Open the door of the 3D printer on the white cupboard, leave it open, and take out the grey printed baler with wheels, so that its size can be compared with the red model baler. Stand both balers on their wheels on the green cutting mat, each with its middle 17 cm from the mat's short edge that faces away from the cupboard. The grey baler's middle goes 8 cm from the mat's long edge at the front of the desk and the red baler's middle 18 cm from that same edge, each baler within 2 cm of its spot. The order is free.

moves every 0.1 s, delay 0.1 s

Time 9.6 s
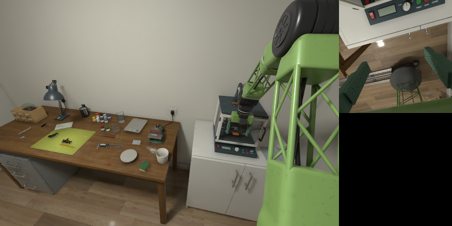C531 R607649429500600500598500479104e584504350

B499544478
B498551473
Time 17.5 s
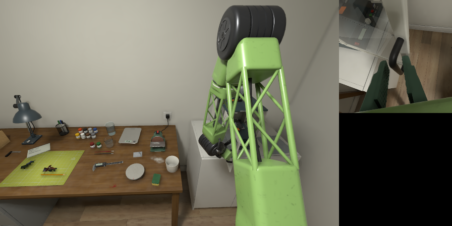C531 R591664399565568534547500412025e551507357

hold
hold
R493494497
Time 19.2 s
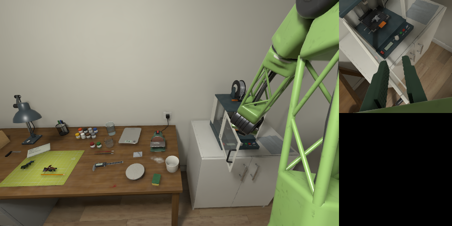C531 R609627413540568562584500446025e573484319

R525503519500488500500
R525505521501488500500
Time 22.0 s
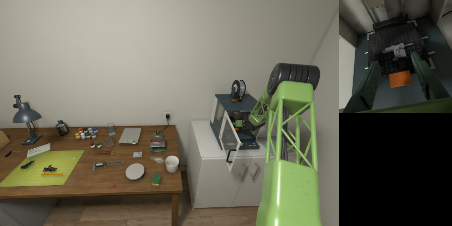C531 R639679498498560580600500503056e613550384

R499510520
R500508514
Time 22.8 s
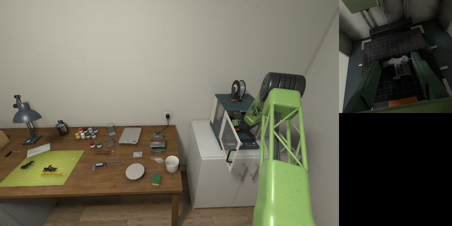C531 R638684507498560580600500503056e612556388

R500500500500500500500
hold
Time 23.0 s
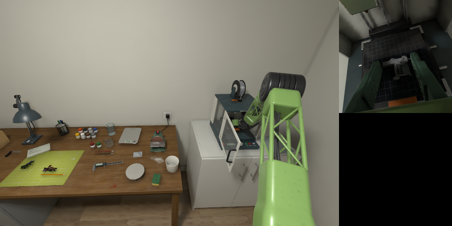C531 R639684507498560580600500502043e612556388

hold
hold
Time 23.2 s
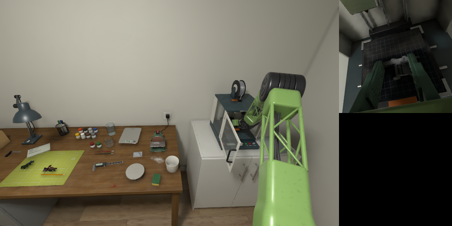C531 R639684507498560580600500502043e612556388

hold
hold
R500492495
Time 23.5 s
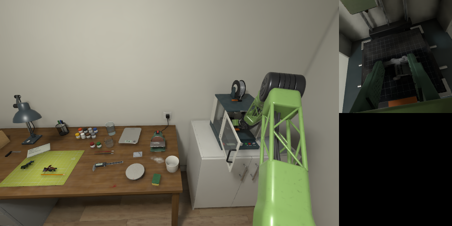C531 R639684507498560580600500502042e612556388

R500485489
R500482474
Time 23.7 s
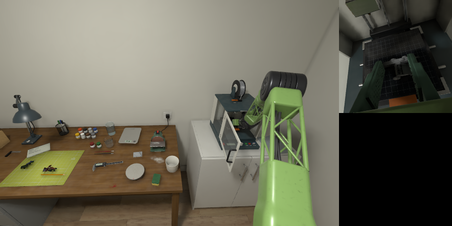C531 R639681505498560580600500502042e612555387

R501485461
R501483452
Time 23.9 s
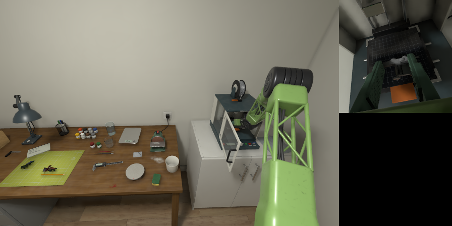C531 R639678498499560580600500502042e612550384

R500482449
R498481448
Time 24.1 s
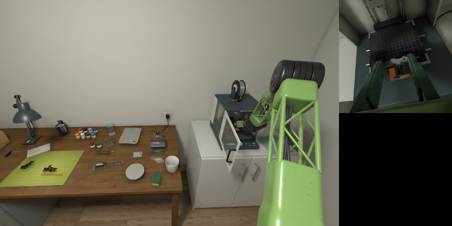C531 R639673485499560580600500502042e613539375

R497478448
R494475451
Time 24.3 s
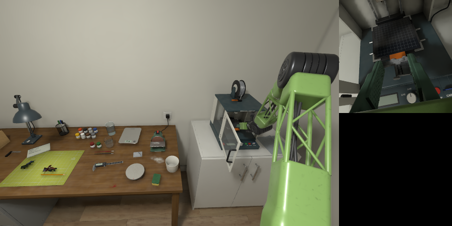C531 R639670476499560580600500502042e613535372

R490472453
R487469455
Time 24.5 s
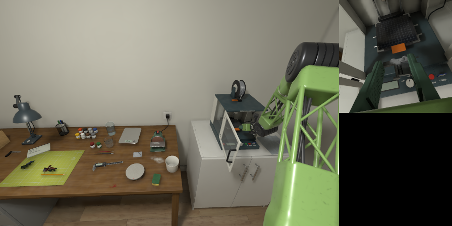C531 R637664465499560580600500502042e613527365

R485466457
R484465459
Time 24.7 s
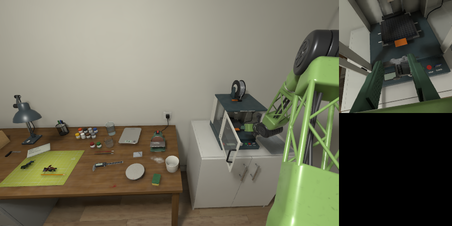C531 R634655453499560580600500502042e609515354

R484465460
R484465460
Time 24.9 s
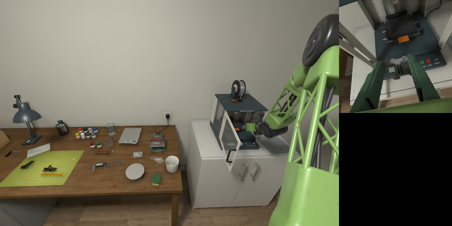C531 R631649446499560580600500502042e608511349

R484465460
R484465461
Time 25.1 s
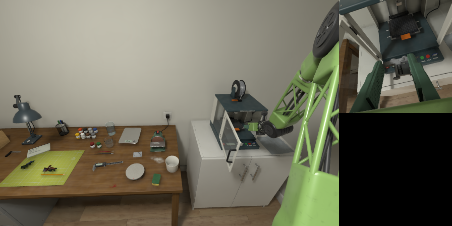C531 R628641438499560580600500502042e604503341

R485467463
R488474471
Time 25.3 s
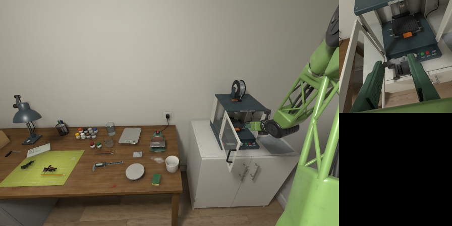C531 R624632427499560580600500502042e598493327

R492483481
R496492491
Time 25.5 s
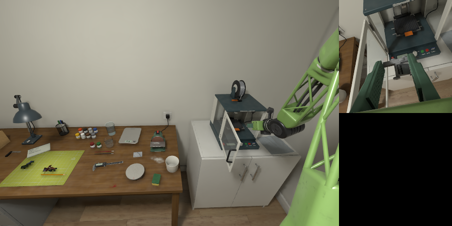C531 R622628423499560580600500502042e596491324

hold
hold
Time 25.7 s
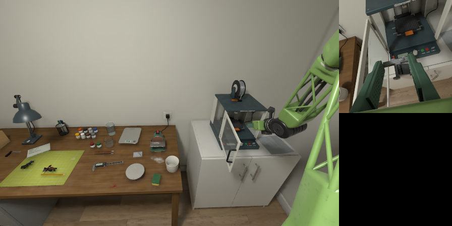C531 R621627422498560580600500502042e595489320

hold
hold
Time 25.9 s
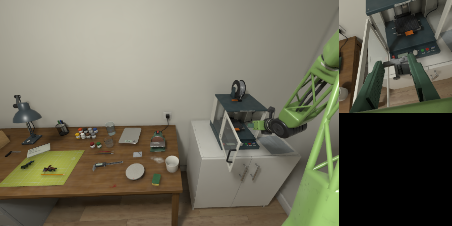C531 R621627422498560580600500502042e595489321

hold
B499503504
B498509511
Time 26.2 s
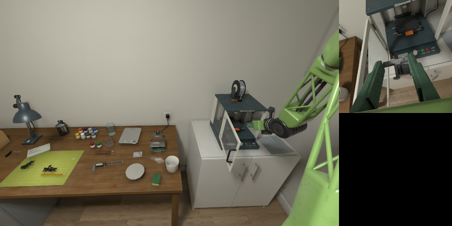C531 R621627422498560580600500502042e595489320

B496516519
B494523526
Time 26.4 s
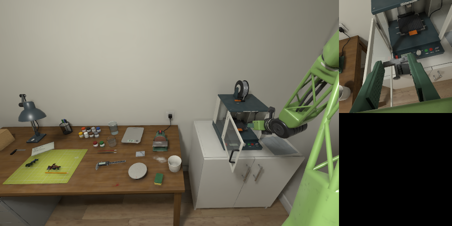C531 R621627422498560580600500502042e596489320

B494529533
B493535540
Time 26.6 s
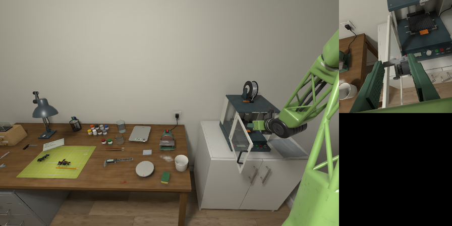C531 R621627422498560580600500502042e597489320

R499500500 B493542546
B494548552
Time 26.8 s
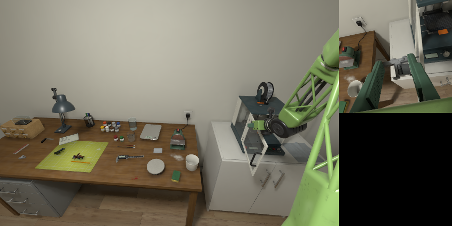C531 R621627422498560580600500502042e599489320

B494553557
B496558561
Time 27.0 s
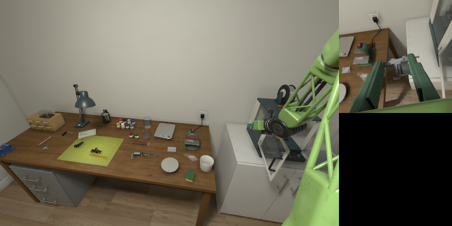C531 R621627422498560580600500502042e595489320

B500562564
B503565567
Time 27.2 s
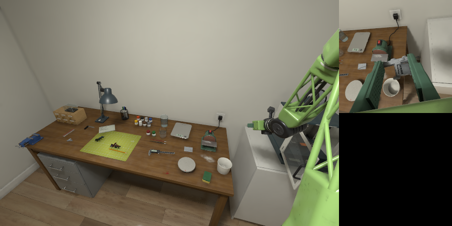C531 R621627422498560580600500502042e600489318

B506567569
B509568570
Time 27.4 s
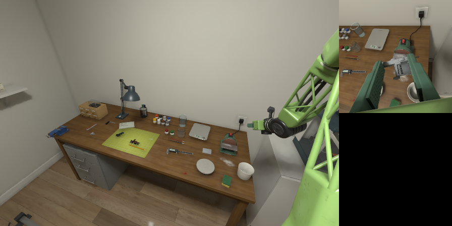C531 R621627422498560580600500502042e600489318

B513567570
B517565569
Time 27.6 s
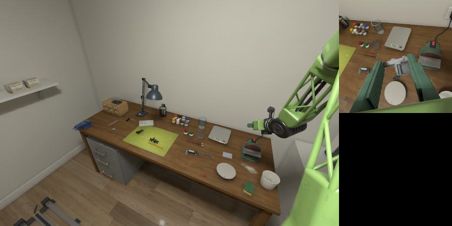C531 R621627422499560580600500502042e595489321

B519563567
B522559565
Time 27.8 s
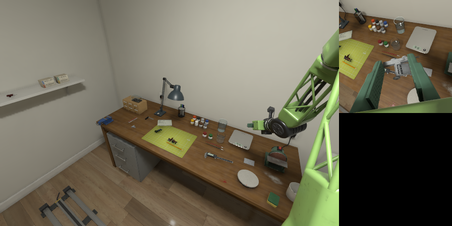C531 R621627422499560580600500502042e600489317

B524554562
B524549558
